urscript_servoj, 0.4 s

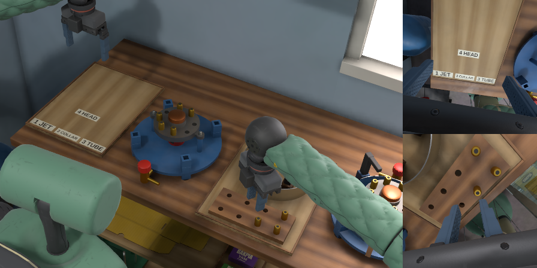R joints 138 65 -108 139 -59 93 -74, 451 -257 98, 1 0 -100, -57 -82 -1, 30. L joints 132 60 -100 112 119 -106 51, 605 328 223, 0 0 -100, -5 -100 0, 110. Torso joints 328. Camera -453 -546 1188, 65 32 -69, 47 -88 4
servoj([2.4091, 1.1362, -1.8855, 2.4204, -1.0213, 1.6156, -1.2878]) # right
rq_move(185) # right
servoj([2.3123, 1.0545, -1.7528, 1.9593, 2.0856, -1.8512, 0.8956]) # left
rq_move(0) # left
set_torso([0.328])

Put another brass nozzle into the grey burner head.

servoj([2.4008, 1.1829, -1.9127, 2.4496, -1.0600, 1.6198, -1.3042]) # right
servoj([2.3116, 1.0542, -1.7534, 1.9595, 2.0848, -1.8510, 0.8955]) # left
